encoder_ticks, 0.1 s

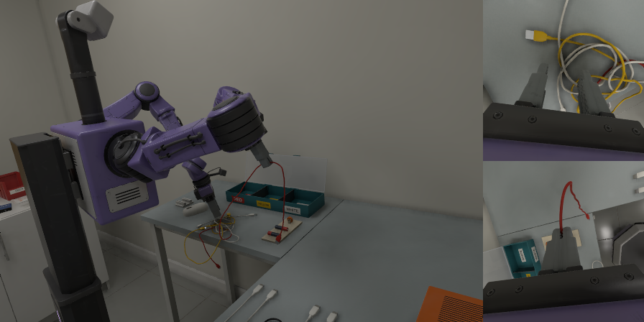R joints 137 71 60 134 43 123 100, 418 -309 299, 28 -34 -90, -96 -13 -25, 2. L joints 119 5 37 113 72 33 68, 430 24 47, 23 -15 -96, -52 -86 1, 44. Torso joints 761. Base. Camera -226 -1012 573, 59 76 -26, 76 -64 -12
3601,2851,2726,3567,2537,3442,3182,2,3398,2103,2464,3334,2868,2423,2826,44,761,0,0,2048

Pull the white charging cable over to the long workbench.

3602,2851,2726,3568,2537,3442,3182,0,3346,2083,2448,3298,2811,2416,2880,44,761,0,0,2048
